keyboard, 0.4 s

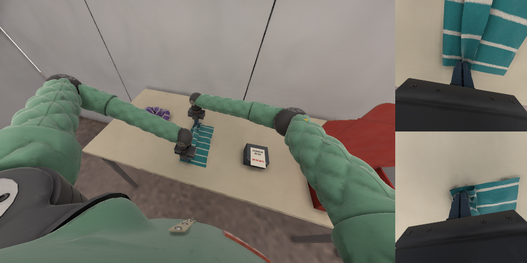R -7 695 678, 0 100 0, 96 0 -29, 1. L -64 696 383, 0 100 0, 96 0 -29, 2. Base. Head 17 49. Camera 716, 0 76 65, 100 0 0

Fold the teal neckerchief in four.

R> d5 r2 s1 k1 l2 L> d4 r2 s2 k1 l2
